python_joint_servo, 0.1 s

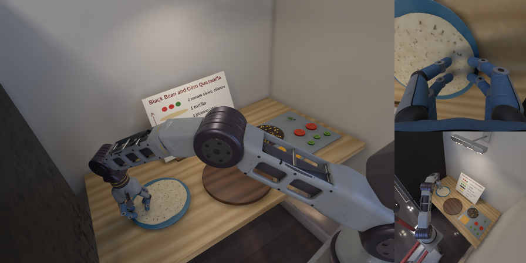R joints -37 54 60 -5 71 -43, 868 414 26, -1 -11 -99, 14 98 -11, 28, tips 18 -23 147, 18 21 145, -18 21 145, -18 -23 147. Torso joints 376. Camera 261 474 698, 71 -42 -57, -58 -80 -14
arm.servo_j([-0.654, 0.945, 1.044, -0.085, 1.233, -0.749])
arm.gripper.move(0.028)
arm.move_thumb(0.018, -0.023, 0.147)
arm.move_index(0.018, 0.021, 0.145)
arm.move_middle(-0.018, 0.021, 0.145)
arm.move_ring(-0.018, -0.023, 0.147)
torso.move(0.376)

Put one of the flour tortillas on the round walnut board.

arm.servo_j([-0.654, 0.955, 1.040, -0.089, 1.237, -0.749])
arm.gripper.move(0.030)
arm.move_index(0.018, 0.023, 0.147)
arm.move_middle(-0.018, 0.023, 0.147)
